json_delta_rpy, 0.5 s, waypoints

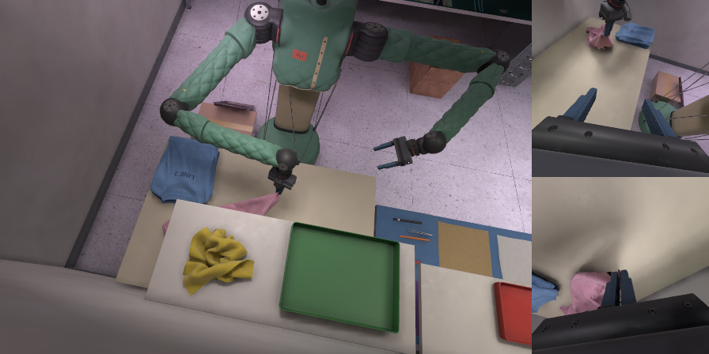R 730 -19 245, 28 0 -96, 34 93 10, 5. L 543 369 362, 19 -79 -59, -98 -18 -8, 80. Camera 1159 -45 1434, -38 -4 -93, -18 98 4

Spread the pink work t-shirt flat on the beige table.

{"right": {"position": {"x": -21.9, "y": 0.7, "z": 115.6}, "rotation": {"roll": 1.8, "pitch": -7.1, "yaw": -3.4}, "grip": 0.06}, "left": {"position": {"x": -4.4, "y": 3.4, "z": 13.0}, "rotation": {"roll": -11.0, "pitch": -1.5, "yaw": 1.3}}}
